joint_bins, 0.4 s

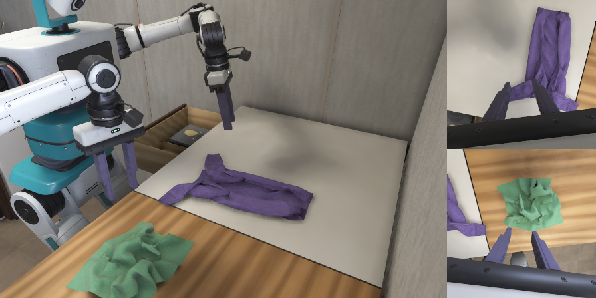R joints 96 56 -82 115 -81 101 83, 402 -241 967, 0 -1 -100, -39 -92 1, 47. L joints 106 35 -97 99 -87 87 77, 505 150 972, 19 2 -98, 23 -97 2, 49. Torso joints 322. Base. Camera 841 -700 1417, -33 79 -51, 92 38 -1

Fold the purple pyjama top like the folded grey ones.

125 97 123 126 123 119 218 102 126 133 120 137 135 131 211 104 128 128 128 128
